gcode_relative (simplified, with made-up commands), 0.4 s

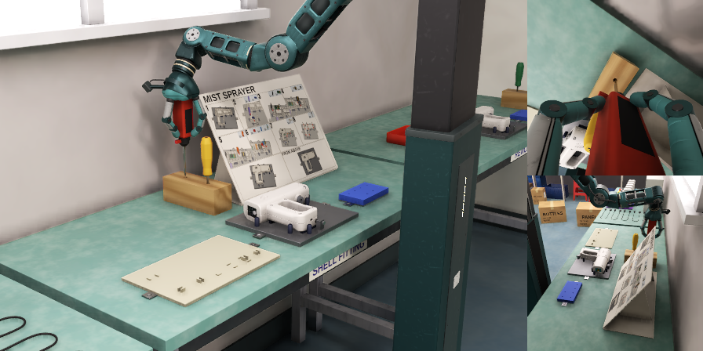R 564 92 201, 0 -3 -100, -13 -99 2, 38, tips 0 -22 150, 26 15 152, -25 15 152. Base. Camera -594 1587 674, 49 -82 -30, -86 -52 0

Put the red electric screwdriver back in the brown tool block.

G91 G1 X-0.4 Y-0.6 Z-31.0 A0.0 B0.0 C0.0 S23.2
